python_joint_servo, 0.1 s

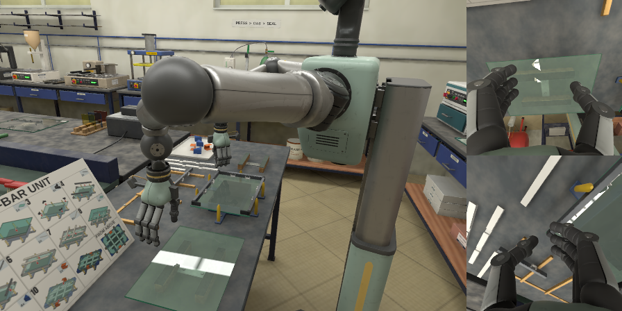R joints 95 32 -111 99 -72 -2 11, 532 -173 959, 4 -3 -100, -82 57 -5, 19, tips 0 -19 144, 23 18 147, 0 18 146, -23 18 147. L joints 116 70 -131 121 -72 -1 -130, 410 376 989, 0 1 -100, 2 -100 -1, 89, tips 0 54 145, 23 -53 147, 0 -53 147, -23 -53 147. Torso joints 829. Base. Camera -39 895 1456, 40 -84 -36, -90 -44 3
right.servo_j([1.655, 0.556, -1.929, 1.722, -1.264, -0.027, 0.196])
right.gripper.move(0.019)
right.move_thumb(0.000, -0.019, 0.144)
right.move_index(0.023, 0.018, 0.147)
right.move_middle(0.000, 0.018, 0.146)
right.move_ring(-0.023, 0.018, 0.147)
left.servo_j([2.027, 1.215, -2.278, 2.114, -1.261, -0.011, -2.277])
left.gripper.move(0.089)
left.move_thumb(0.000, 0.054, 0.145)
left.move_index(0.023, -0.053, 0.147)
left.move_middle(0.000, -0.053, 0.147)
left.move_ring(-0.023, -0.053, 0.147)
torso.move(0.829)
base.move(0.000, 0.000, 0.000)

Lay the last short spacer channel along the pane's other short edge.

right.servo_j([1.625, 0.523, -1.899, 1.612, -1.270, -0.022, 0.513])
left.servo_j([2.027, 1.214, -2.278, 2.115, -1.261, -0.011, -2.276])
left.gripper.move(0.090)
